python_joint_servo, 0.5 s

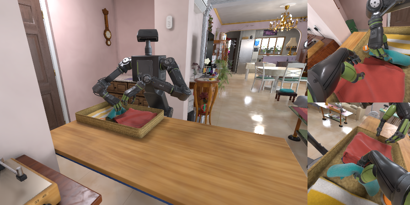R joints 46 33 -53 90 96 -86 -41, 385 -89 876, -38 0 -93, -4 100 1, 17, tips 15 28 124, 21 60 126, 4 61 126, -12 55 122, -28 56 109. L joints 41 37 -44 120 56 -71 27, 429 51 955, -9 -25 -96, -79 61 -8, 37, tips 15 -21 124, 21 -73 125, 4 -73 125, -12 -74 122, -28 -75 109. Torso joints 446. Base. Camera 1284 704 1295, -84 -44 -31, -46 89 -1
right.servo_j([0.808, 0.570, -0.923, 1.563, 1.667, -1.507, -0.719])
right.gripper.move(0.017)
right.move_thumb(0.015, 0.028, 0.124)
right.move_index(0.021, 0.060, 0.126)
right.move_middle(0.004, 0.061, 0.126)
right.move_ring(-0.012, 0.055, 0.122)
right.move_little(-0.028, 0.056, 0.109)
left.servo_j([0.712, 0.649, -0.775, 2.087, 0.981, -1.243, 0.465])
left.gripper.move(0.037)
left.move_thumb(0.015, -0.021, 0.124)
left.move_index(0.021, -0.073, 0.125)
left.move_middle(0.004, -0.073, 0.125)
left.move_ring(-0.012, -0.074, 0.122)
left.move_little(-0.028, -0.075, 0.109)
torso.move(0.446)
base.move(0.000, 0.000, 0.000)

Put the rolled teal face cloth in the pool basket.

right.servo_j([0.755, 0.614, -0.906, 1.575, 1.690, -1.434, -0.816])
right.gripper.move(0.014)
right.move_thumb(0.015, 0.031, 0.124)
right.move_index(0.021, 0.058, 0.125)
right.move_middle(0.004, 0.062, 0.125)
right.move_little(-0.028, 0.057, 0.109)
left.servo_j([0.711, 0.649, -0.775, 2.086, 0.980, -1.241, 0.464])
